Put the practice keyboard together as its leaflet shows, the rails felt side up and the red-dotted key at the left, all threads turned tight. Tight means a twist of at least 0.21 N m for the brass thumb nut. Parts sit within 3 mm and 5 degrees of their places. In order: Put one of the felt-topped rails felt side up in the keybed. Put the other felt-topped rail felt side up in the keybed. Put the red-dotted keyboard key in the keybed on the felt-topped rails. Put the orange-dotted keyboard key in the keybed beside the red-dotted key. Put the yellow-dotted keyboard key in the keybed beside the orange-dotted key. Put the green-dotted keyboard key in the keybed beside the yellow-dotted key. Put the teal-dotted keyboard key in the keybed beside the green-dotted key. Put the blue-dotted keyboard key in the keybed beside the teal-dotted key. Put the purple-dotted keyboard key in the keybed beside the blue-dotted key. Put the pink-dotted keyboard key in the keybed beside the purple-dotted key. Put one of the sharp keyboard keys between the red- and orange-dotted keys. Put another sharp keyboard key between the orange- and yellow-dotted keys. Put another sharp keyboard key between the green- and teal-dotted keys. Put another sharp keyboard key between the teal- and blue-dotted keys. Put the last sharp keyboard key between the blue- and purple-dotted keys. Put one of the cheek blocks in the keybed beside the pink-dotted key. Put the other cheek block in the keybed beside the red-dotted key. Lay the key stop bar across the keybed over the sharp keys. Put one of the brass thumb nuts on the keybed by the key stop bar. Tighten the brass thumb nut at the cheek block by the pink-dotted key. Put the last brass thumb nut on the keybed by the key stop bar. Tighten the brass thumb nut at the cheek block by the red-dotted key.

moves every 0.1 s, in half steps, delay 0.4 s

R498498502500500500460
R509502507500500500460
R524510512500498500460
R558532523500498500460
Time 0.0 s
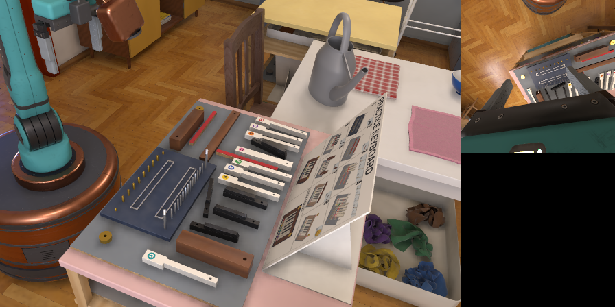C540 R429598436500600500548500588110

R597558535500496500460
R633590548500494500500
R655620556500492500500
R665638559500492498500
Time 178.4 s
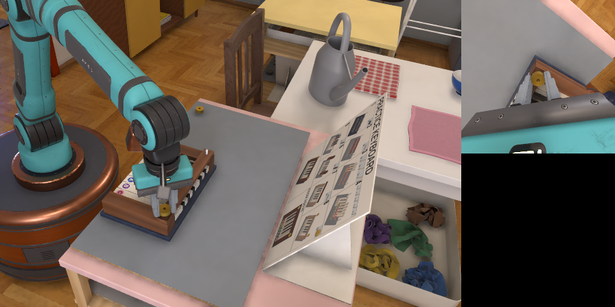C540 R477663395500600500407500462025

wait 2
R501496504500544500500
R501496504500590500500
R501496504500628500500
R500496502500638500500
R498496502500640500500
R498496502500640500500
R498496502500640500500
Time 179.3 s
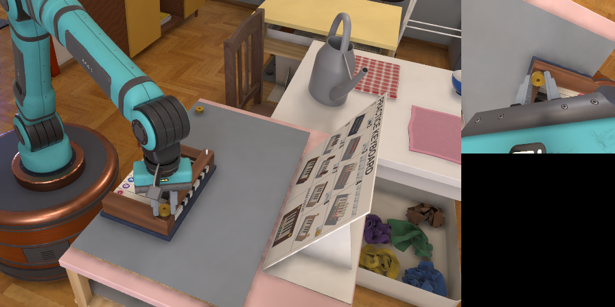C540 R477663395500600500400500501025

R498498502500640500500
R501498504500640500500
R501498504500640500500
R501498504500640500500
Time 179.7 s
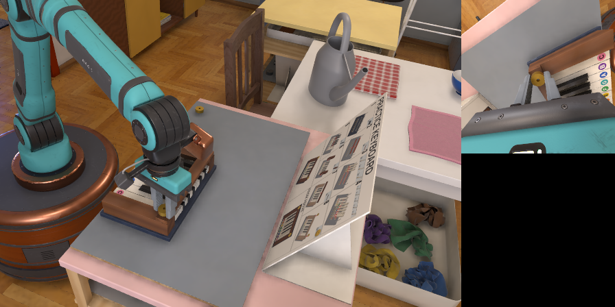C540 R477663395500600500432500573025

R501498504500640500500
R498498502500640500500
R498498502500640500500
R498498502500640500500
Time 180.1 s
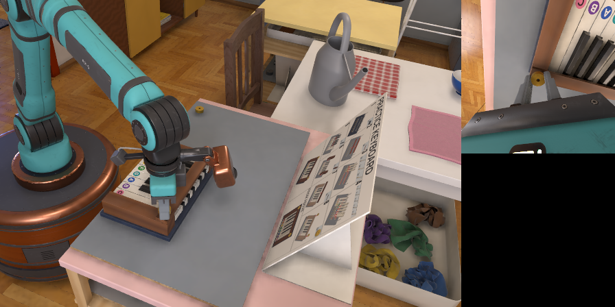C540 R477663395500600500506500600025

R500498502500640500500
R501498504500640500500
R501498504500640500500
R501498504500640500500
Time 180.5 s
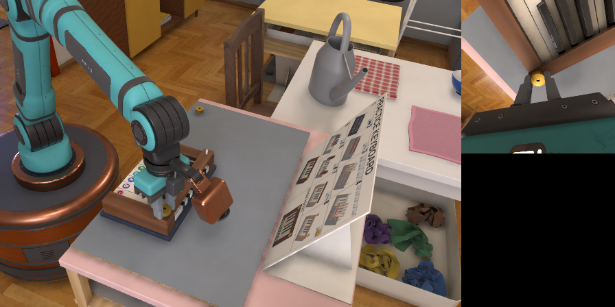C540 R477663395500600500577500564025

R500498502500640500500
R498498502500640500500
R498498502500640500500
R498498502500640502500
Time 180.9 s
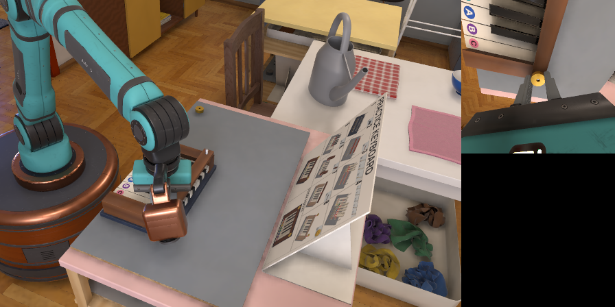C540 R477663395500600500599500488025

R501498504500642500500
R501498504500642500500
R501498504500640500500
R500498502502640500500
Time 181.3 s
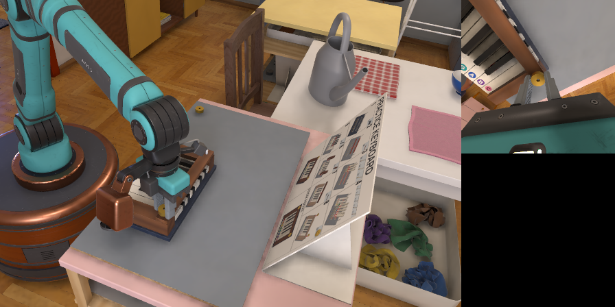C540 R477663395500600500551500414025

R498498502502632500500
R498498502502596500500
hold
hold
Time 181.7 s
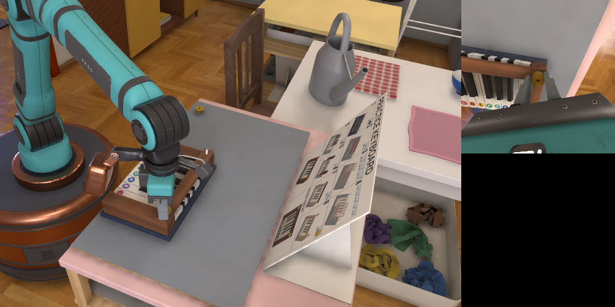C540 R477663395500600500472500404025

hold
hold
R501498504500500500511
hold
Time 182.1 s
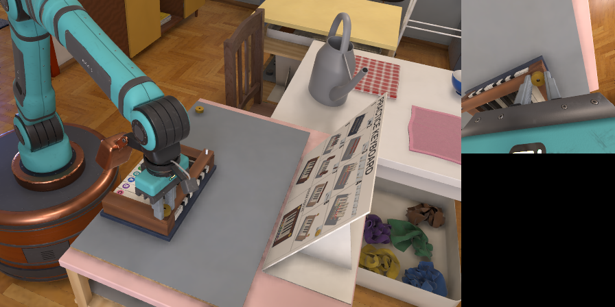C540 R477663395500600500444500417025

hold
R498496502
R498496502500494500500
R498496502500458500500
R498496502500414500500
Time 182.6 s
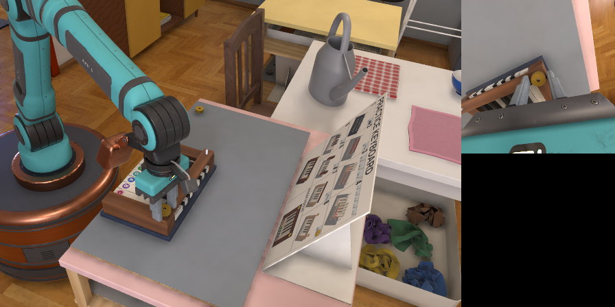C540 R477664395500600500444500417036

R500496502500380500500
R500498502500368500500
R500498502500366500500
R498498502500364500500
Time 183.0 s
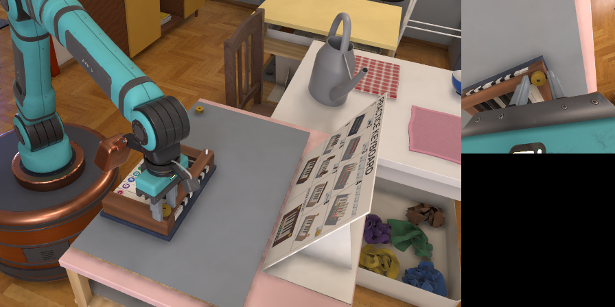C540 R477663395500600500461500408036

R498496502500364500500
R498496502500364498500
R499496504498366498500
R498496502498366498500
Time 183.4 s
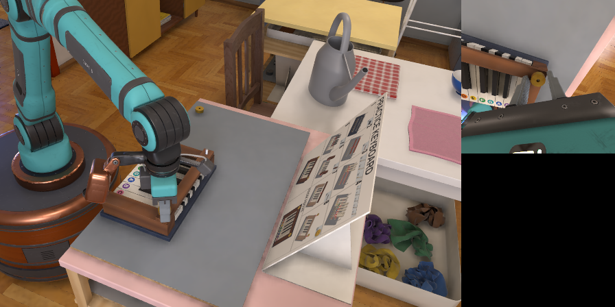C540 R477664395500600501545501411036

R498496502498366500500
R500498502500364500500
R500498502500364500500
R500498502500364498500
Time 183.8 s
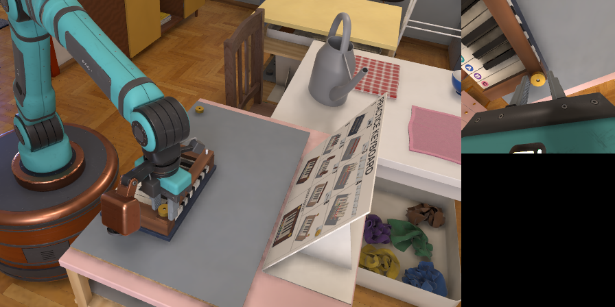C540 R477663395500600500591500459036

R498496502500366498500
R498496502500366498500
R498496502500366500500
R498498502500364500500
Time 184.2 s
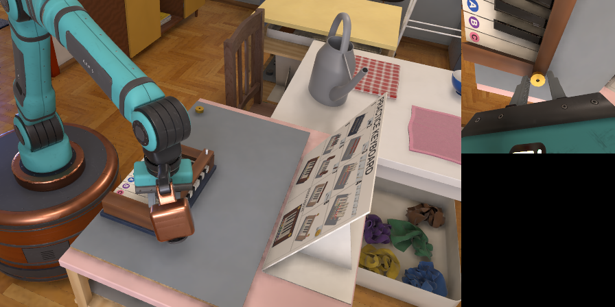C540 R477663395500600500589500545036

R498498502500364500500
R498498502500364500500
R500496502500366500500
R500496502500366500500
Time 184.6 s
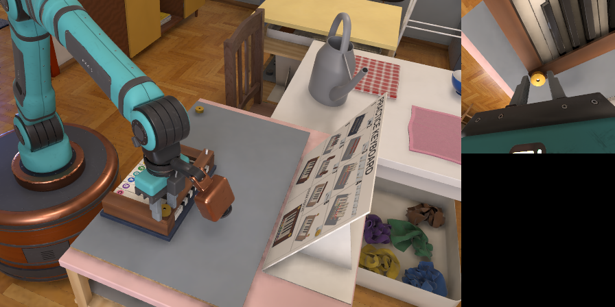C540 R477663395500600500531500595036

R500496502502366500500
R498498502502364500500
R498498502500364500500
R498498502500364500500
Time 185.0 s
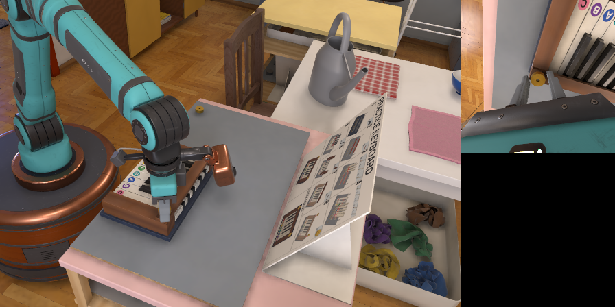C540 R477663395500600499455501589036

R501496504500366500500
R501496504500372502500
R500496502500408502500
hold
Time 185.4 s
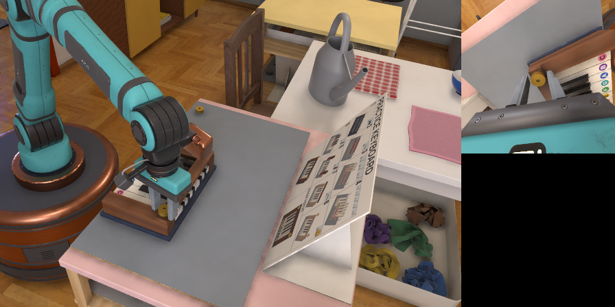C540 R477663395501600500405501531036

hold
R498498502
hold
hold
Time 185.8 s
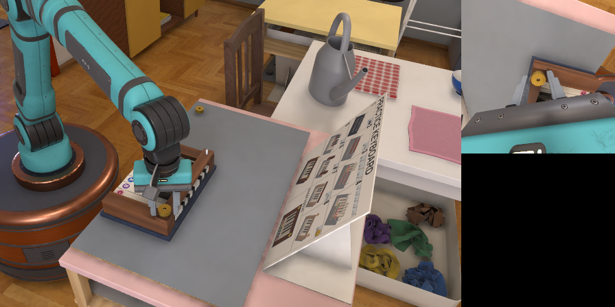C540 R477663395500600500402500482036

R498496502500500500464
hold
hold
hold
R500498502498524498500
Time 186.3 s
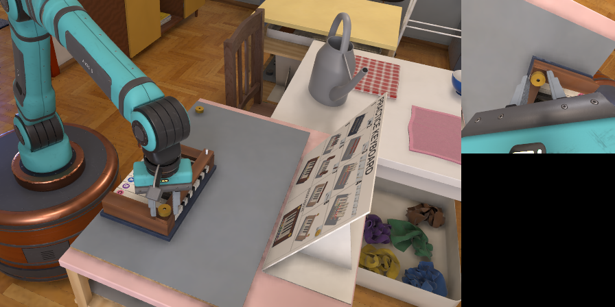C540 R477663395500600500402500482035

R500498502498566500500
R500498502500606500500
R500498502500628500500
R500498502500634500500
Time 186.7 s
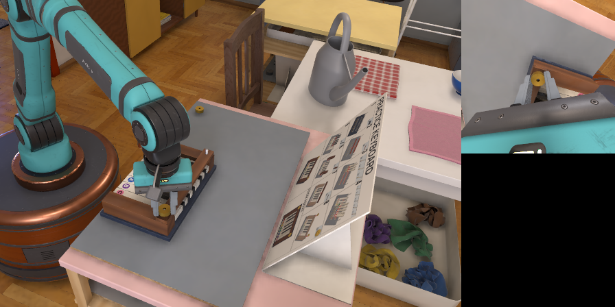C540 R477663395500600500401500484025

R498498502500634500500
R498498502498634500500
R498498502498634500500
R498498502498636500500
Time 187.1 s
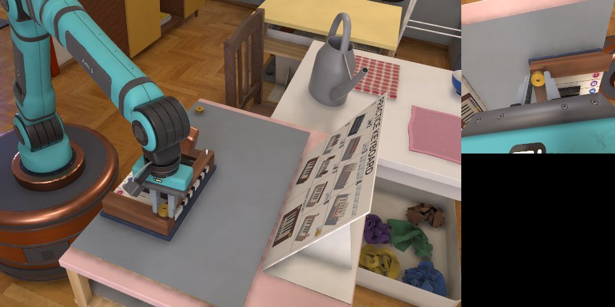C540 R477663395500600500417500556025

R498498502500636500500
R498498502500636500500
R498498502498636500500
R498498502498636500500
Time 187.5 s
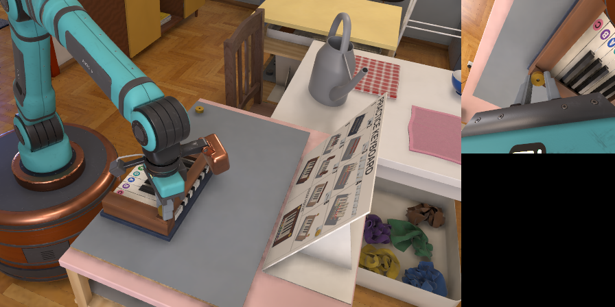C540 R477663395500600500471500596025

R499498504498634500500
R499498504500634500500
R499498504500634500500
R499498504500636500500
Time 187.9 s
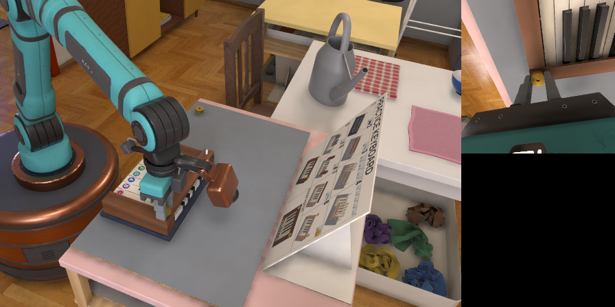C540 R477664395500600500547500588025

R499498504500636502500
R499498504500636502500
R499498504500636502500
R499498504500636500500
